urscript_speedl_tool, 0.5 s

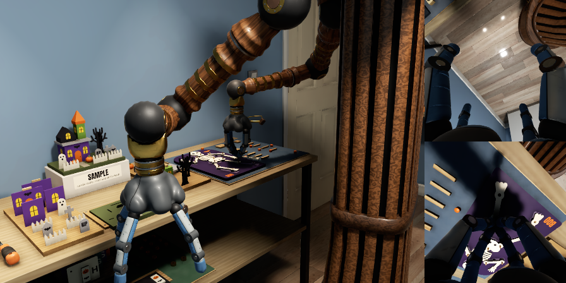R 93 491 1624, 0 100 2, -83 2 -55, 4, tips 0 -13 177, 13 3 178, 0 11 176, -12 0 177. L -135 432 729, 0 100 0, 53 0 85, 195, tips 0 110 179, 110 0 179, 0 -110 179, -110 0 179. Base. Camera 559, -1 26 97, 100 4 0

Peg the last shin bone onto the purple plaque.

speedl(in_tool([0.000, 0.004, 0.022, 0.10, 0.00, 0.00]), a=5) # right
rq_move(255) # right
set_thumb([0.000, 0.000, 0.000]) # right
set_index([0.000, 0.000, 0.000]) # right
set_middle([0.000, 0.000, 0.000]) # right
set_ring([0.000, 0.000, 0.000]) # right
speedl(in_tool([0.000, 0.000, 0.000, 0.00, 0.00, 0.00]), a=5) # left
rq_move(0) # left
set_thumb([0.000, 0.000, 0.000]) # left
set_index([0.000, 0.000, 0.000]) # left
set_middle([0.000, 0.000, 0.000]) # left
set_ring([0.000, 0.000, 0.000]) # left
set_base([0.000, 0.000, 0.000])
